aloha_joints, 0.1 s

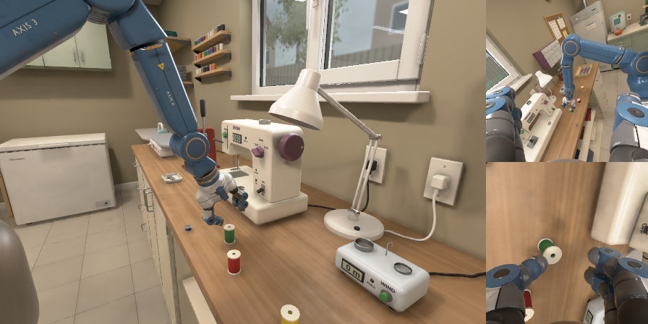R joints 12 38 -28 114 4 -8 2, 450 -454 93, 38 -26 -88, 68 -57 46, 45, tips 0 -34 115, 15 33 117, -15 33 117. L joints 26 19 35 86 49 91 -30, 410 59 584, -27 -95 -16, -87 31 -38, 115, tips 0 72 116, 15 -71 117, -15 -71 117. Torso joints 302. Camera -104 -659 388, 93 27 -26, 28 -96 -1
[0.451, 0.337, 0.613, 1.493, 0.864, 1.596, -0.524, 1.00, 0.000, 0.072, 0.116, 0.015, -0.071, 0.117, -0.015, -0.071, 0.117, 0.213, 0.659, -0.489, 1.993, 0.066, -0.134, 0.039, 0.39, 0.000, -0.034, 0.115, 0.015, 0.033, 0.117, -0.015, 0.033, 0.117, 0.302]

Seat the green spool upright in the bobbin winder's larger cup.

[0.451, 0.338, 0.612, 1.492, 0.864, 1.596, -0.524, 1.00, 0.000, 0.072, 0.116, 0.015, -0.071, 0.117, -0.015, -0.071, 0.117, 0.251, 0.672, -0.462, 2.009, 0.052, -0.179, 0.038, 0.40, 0.000, -0.034, 0.115, 0.015, 0.033, 0.117, -0.015, 0.033, 0.117, 0.302]
